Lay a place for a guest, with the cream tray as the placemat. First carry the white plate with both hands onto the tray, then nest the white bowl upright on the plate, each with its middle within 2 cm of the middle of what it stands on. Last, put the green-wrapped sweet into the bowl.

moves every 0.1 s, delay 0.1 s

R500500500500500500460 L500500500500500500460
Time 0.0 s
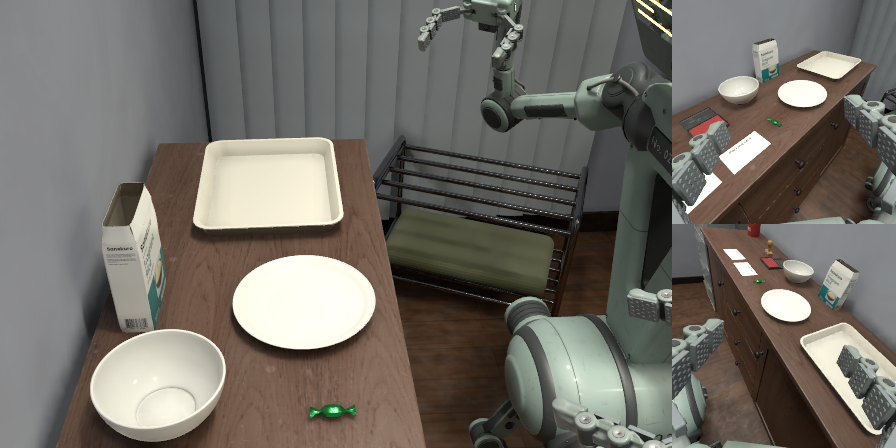C533 R553591514449537423416498555116e597648587 L553591348432525569566481573116e647639327

R498501499500500499460 L498502502501500501460
R496503497500501498460 L494506504503501502460
R492506493500502495500 L487513508505502503500
R488510489500503493460 L480520512508503505460
R484513487500504491460 L474526517511504506460
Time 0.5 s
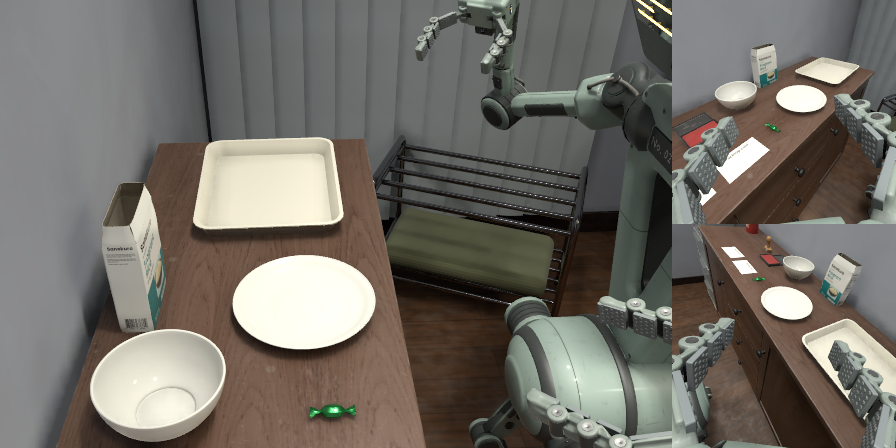C533 R549593511450541424418504557088e597646589 L548596352433516572569479569089e648644328

R481515485499505489460 L469530520512504505460
R479516483499505488460 L467531522512504503460
R479516483499505489468 L466531524511504500466
R479516483500505489500e485492495 L466530525509503496500
R479516483500505488500 L467528525508503493500
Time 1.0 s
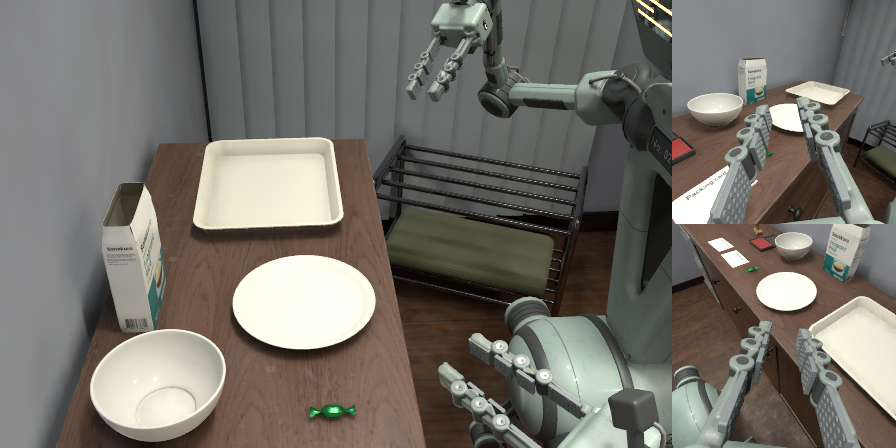C533 R538602502453551428426522564026e593640589 L530612365438499579574467558026e643650331

R479516482499505488500 L468526525506503489500
R479516483499505488500 L470523525503502486500
R480516483499505488500 L473520524501501484500
R480516482499505488500 L476517522499501482500
R479516482500505489500 L479514520498500481500
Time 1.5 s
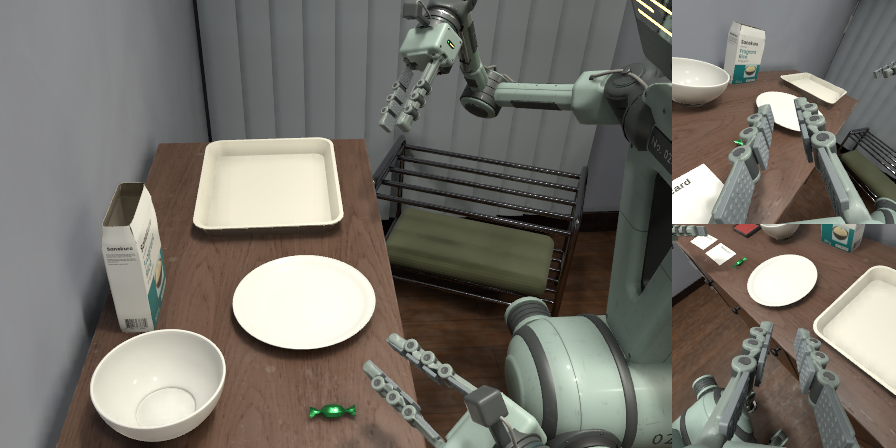C533 R526611493460560431440539569026e582638582 L515625379444511582565445552026e632639326

R479516483500505489500 L481512517497499482500
R479516483499505488500 L483511516496499482500
R479516482499505488500 L485509515495499482500
R479515482500505488500 L486508515495499482500
R480515483500505489500 L486508514495499482500
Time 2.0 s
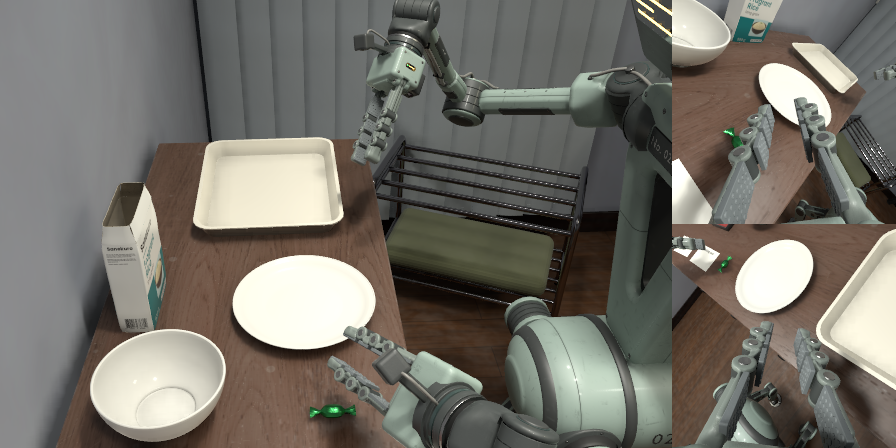C533 R513621482469569434459553574026e571638572 L505631390452538579541430558026e616633326

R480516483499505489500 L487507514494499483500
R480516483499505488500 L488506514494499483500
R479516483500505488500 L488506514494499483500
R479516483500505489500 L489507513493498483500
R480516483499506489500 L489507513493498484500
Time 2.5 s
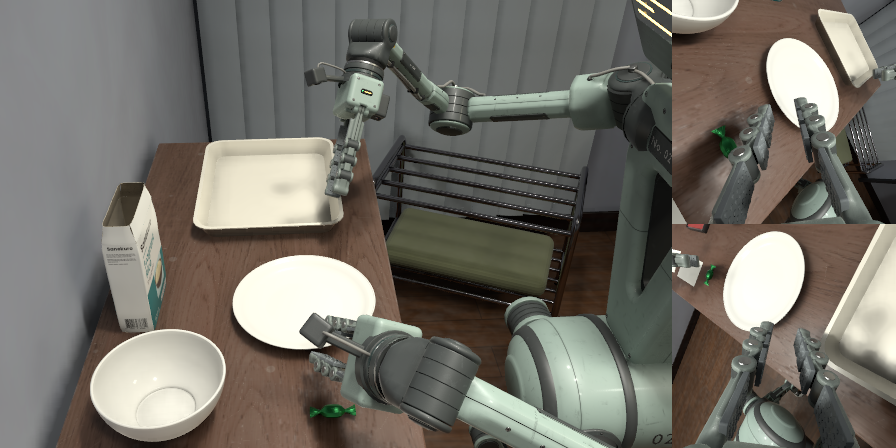C533 R503629474479573435476560576026e562638560 L499634397466559573519428567026e597631333

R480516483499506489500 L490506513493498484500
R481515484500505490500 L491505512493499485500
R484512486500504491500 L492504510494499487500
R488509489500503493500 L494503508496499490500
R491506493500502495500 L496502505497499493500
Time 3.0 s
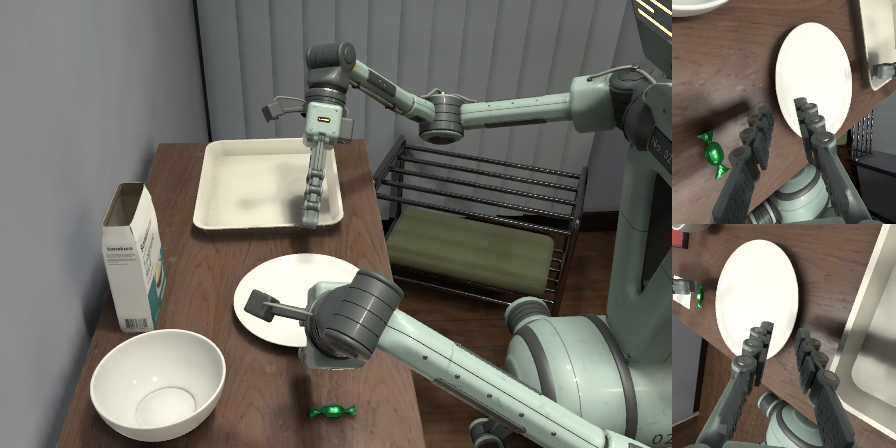C533 R493637466488576436495564577026e556637550 L495637403482574564499434576026e581626343

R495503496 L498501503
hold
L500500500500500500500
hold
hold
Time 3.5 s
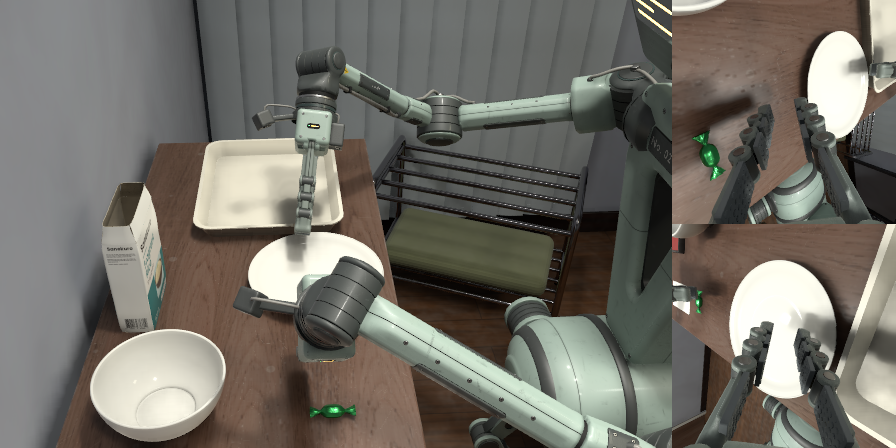C533 R492637465489576436496564577026e555637548 L494637404484576563497436576026e579625344

R502500501500502500500 L499500501500501500500
R504500503500504500500 L498500504500503500500
R508500506499506500500e506508508 L495500508500506500500
R513499508499510500500 L492500513500510500500
R517500510500513500500 L489500516500513500500
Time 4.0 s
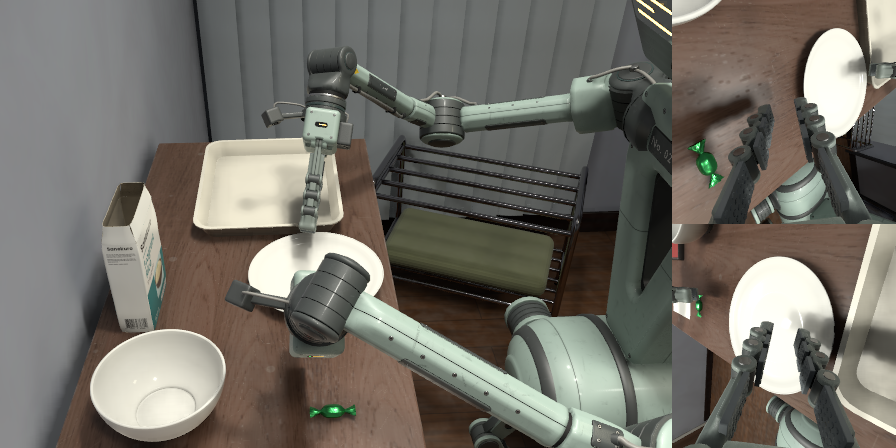C533 R496637467482576437504565576026e558640553 L492637407490576565504436576026e574625349

R519500513500515500500 L487500519500515500500
R521500514500517499500 L487499521500516500500
R522500514500517499500 L487500521499517501500
R521499512500515499500 L488500519499516501500
R518500511500513499500 L489500517500513500500
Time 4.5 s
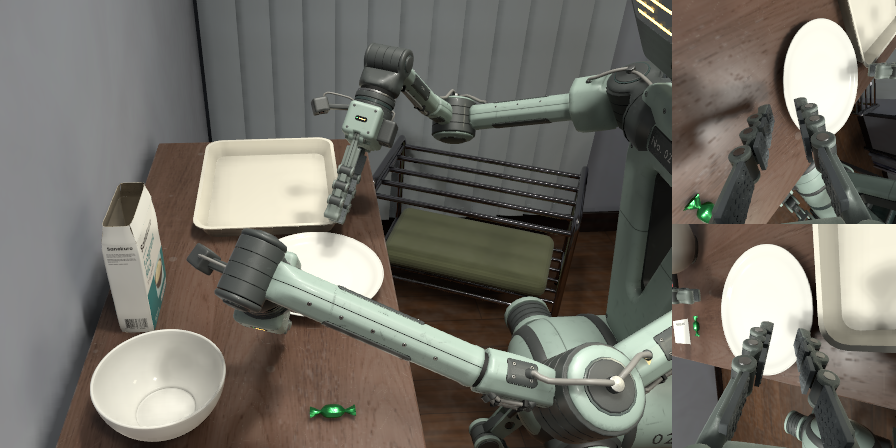C533 R507637474464576445527565571026e566643564 L486637418510576564527436571026e560617368

R513500508500510500500 L491500513500510500500
R509500505500507500500 L494500508499507501500
R505500503500504499500 L497500504
hold
L499500500500500500500
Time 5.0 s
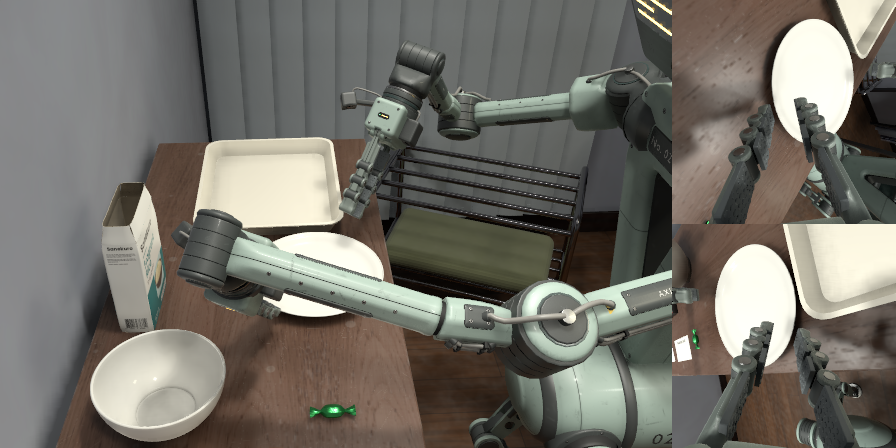C533 R512637477458576450536565567026e569643567 L483637422517576563536436568026e555612378

hold
R500500500 L500500500
hold
R499502499 L501502501
R499506497 L502506503
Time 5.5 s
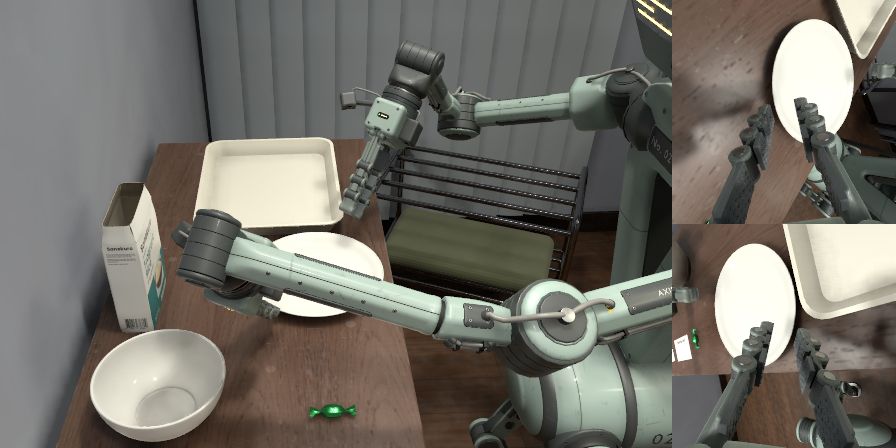C533 R511638476458576450536565567026e569643567 L483638423517576563536436568026e555612378

R498511494 L503511505
R496515491 L504514507
R495516491501500500500 L504515509
R496514491 L504514509
R497510493 L504510507
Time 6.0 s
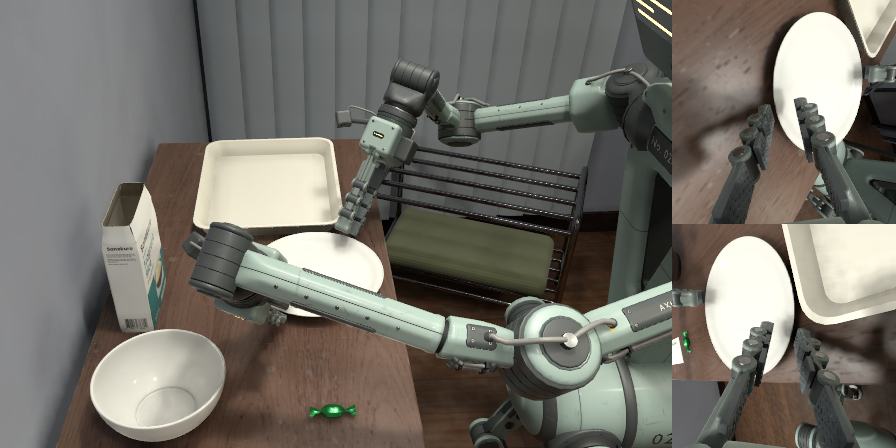C533 R509645472458576450536564568026e568647564 L485645426517576563536436568026e556619375

R498507496500500500474 L503507504501500500474
R499505499 L501505501
R501505501 L499505499500500500500
R501504502 L499504498
L499503499
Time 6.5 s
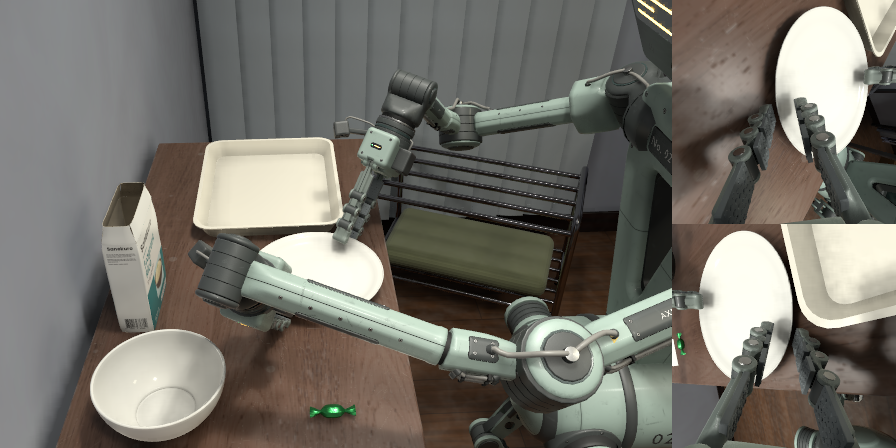C533 R509648472458576451536564568020e569648564 L486648427517576563536436568019e557621374

R500501500
hold
hold
hold
R500502501501499500500
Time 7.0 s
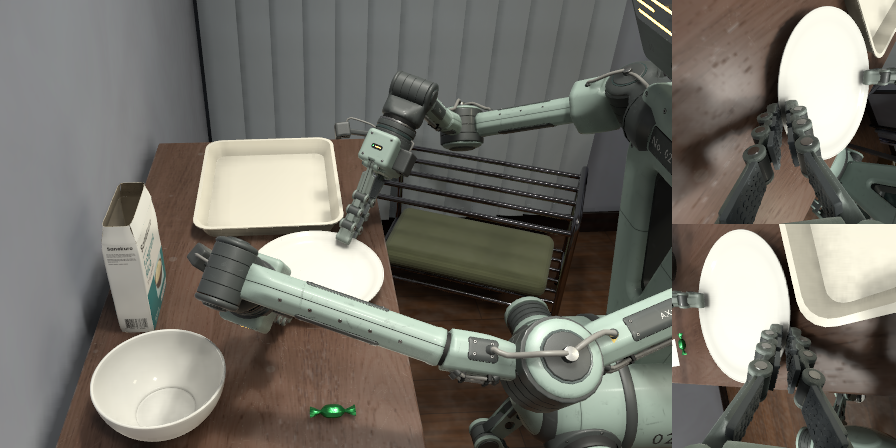C533 R509647471457575450536565567006e570648564 L486647427517575564534435568005e557621374

hold
hold
R499499501 L499498500
R499495502 L499495501
R499488503 L499488501
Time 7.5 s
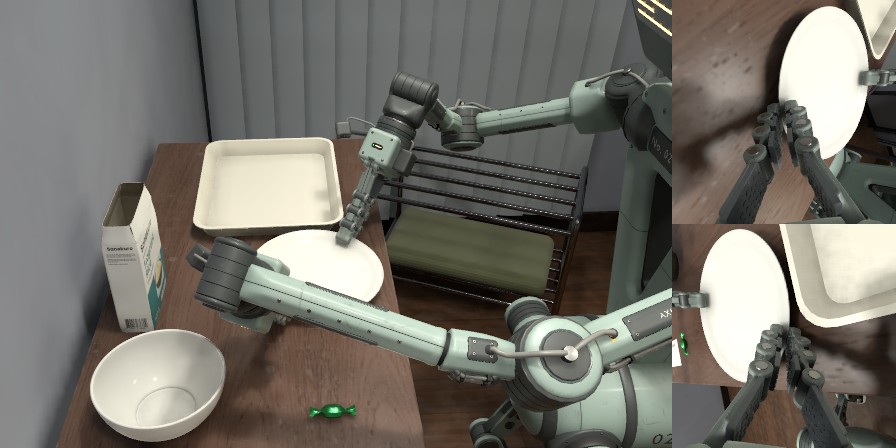C533 R509647472457575450536565567006e570648564 L485647427517575564534434568005e557621374

R499482504 L500481503
R497479509501498499500 L499478507498501501500
R494479515501497499500 L497479512499499501500
R489481523502495499500 L496481519499497501500
R485485531502494499500 L495484525499496501500
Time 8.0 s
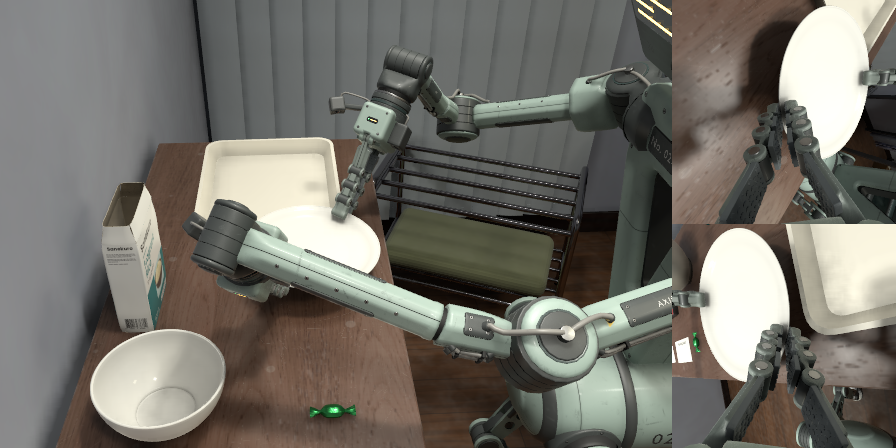C533 R506636478460575448533565569006e568643566 L484637433515575565531434569005e555616377

R482489539501493499500 L494488533498495501500
R479493543501493500500 L493493537498493501500
R478496545502493500500 L492496539499493501500
R478498545502493500500 L492498539499493501500
R477499545502493500500 L492500540499493501500
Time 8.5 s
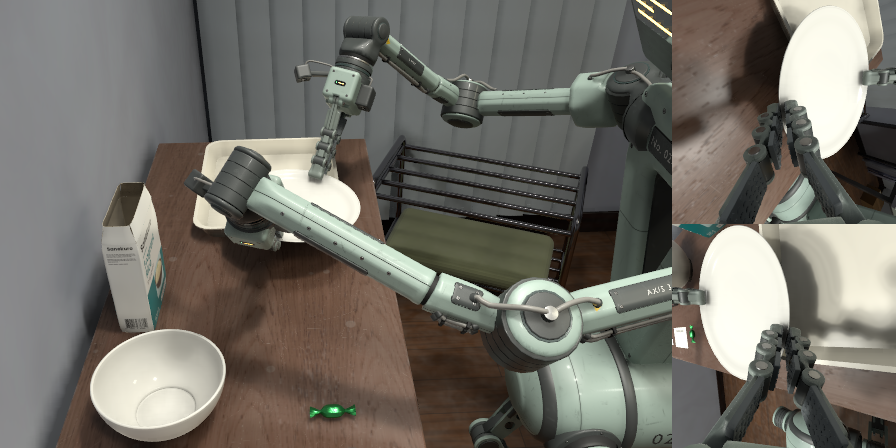C533 R496633501470575441521566572006e572638573 L481633453505575566521435573005e553615384

R477500545502494501500 L492501540499493501500
R478501544503494501500e496492499 L493502540498493500500
R478502543503494501500e493489497 L493503540498493500500
R478504541502495500500 L493504538498493500500
R479505539502495501500 L493506536499493500500
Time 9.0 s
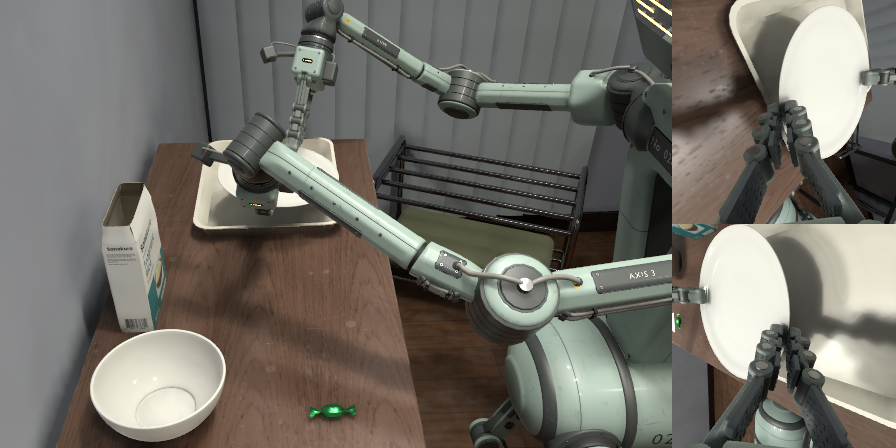C533 R484634525479575437509566575005e569632573 L477634475495575566510435575005e550615395

R482507534502496501500 L494507532499494501500
R485507527503497501500 L496508526499496501500
R490506519503499500500 L497506518499497500500
R494504512502500500500 L499505511
R497502506 L500503505498499500500
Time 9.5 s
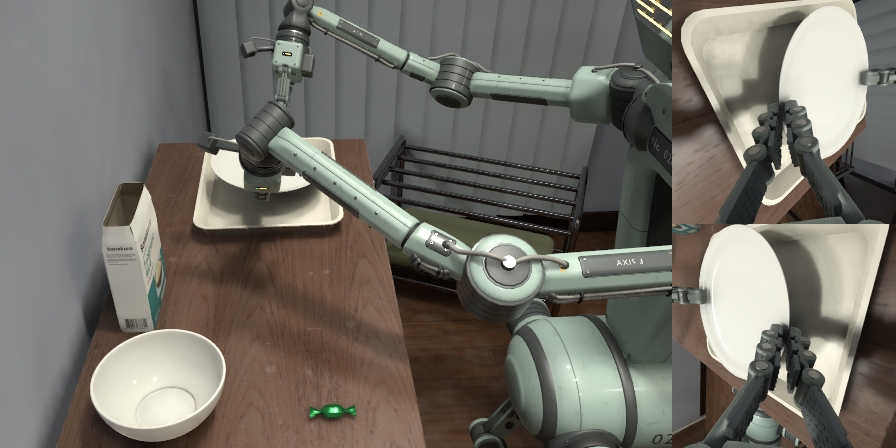C533 R478637539484575436503566575005e565626570 L475637488489575565504434575005e549616403

L501501501
hold
R499499500
R499500500
R499503500 L501503499
R499506500 L501507499
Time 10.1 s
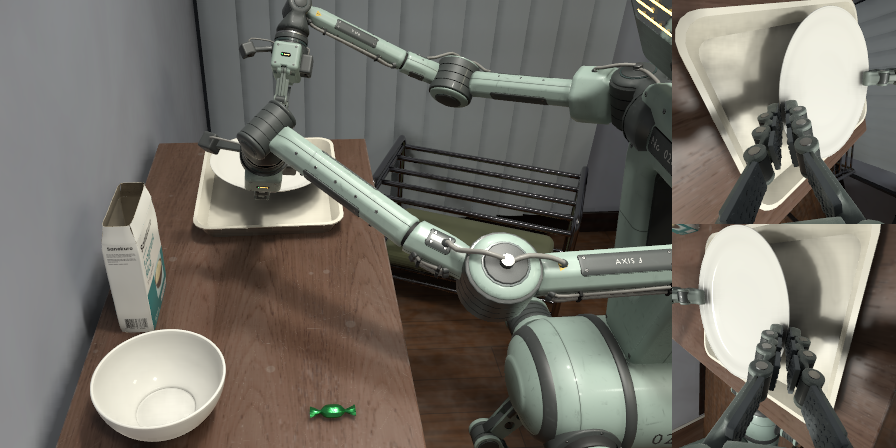C533 R477638539484575436503565576005e565626570 L475637489489575565503435576005e549616403

R500511501 L501512500
R500515501 L502516499
R500514500 L502515499
R500511500 L501512499
R500507501 L501507500
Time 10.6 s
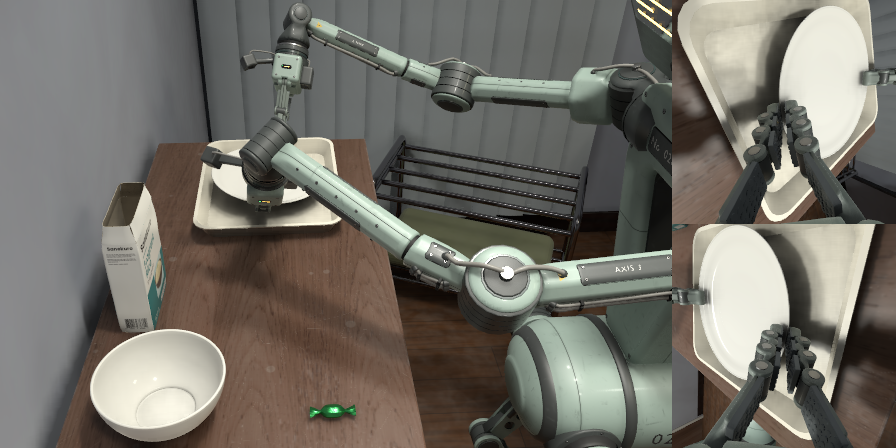C533 R478644539484575436503565576005e567630571 L475644488489575565503435576005e550620402

R499504501502501500510 L501504500498501500510
R499501501502501500509 L501502499498501500509
hold
hold
hold
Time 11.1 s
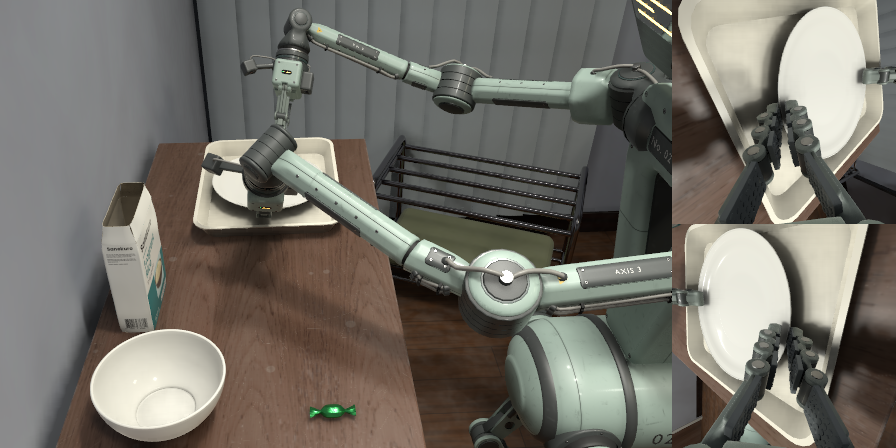C533 R477646539484576437504565576016e567630571 L475646488489576565503435576014e550620402

hold
L499500500500500500500
hold
L500500500
hold
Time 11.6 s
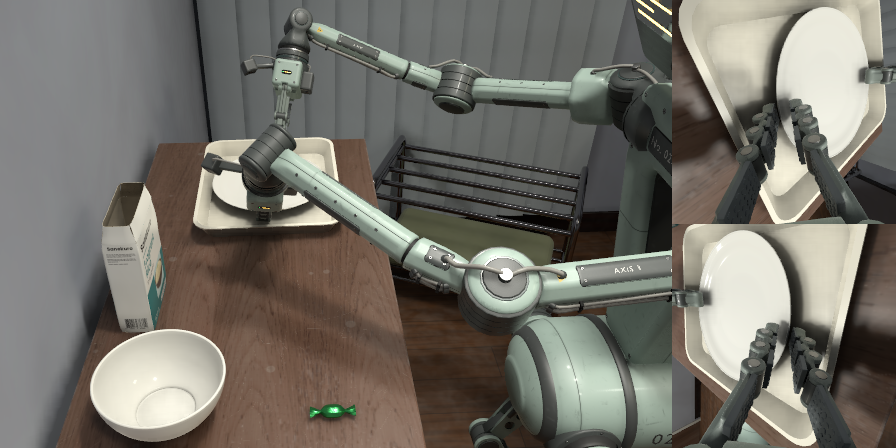C533 R477646539483576437504564577015e567630571 L475646488489576564504436576015e550620402

hold
R500499501 L500499499
R500496502 L500496497
R500492505 L500491495
R501489507501501501500 L500487493500499500500
R501486508504501501500 L500482490499496499500
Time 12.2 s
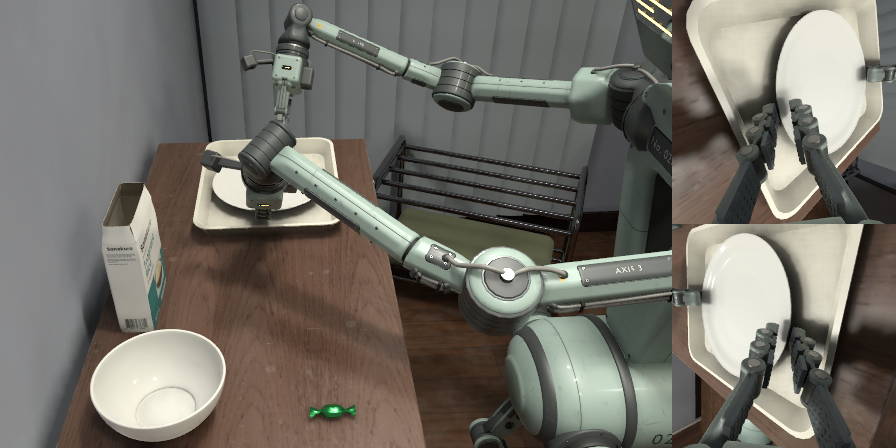C533 R478643541483576438504564577015e567628572 L475643486489576564503436577015e550619401

R500483508507502501500 L500477488499494498500
R500480507510503502500 L500476481498491498500
R502479508513504504500 L500478474497488497525
R505479510515505504500 L500483464497487496500
R508481512515505504500 L501488457498487496500e506497472
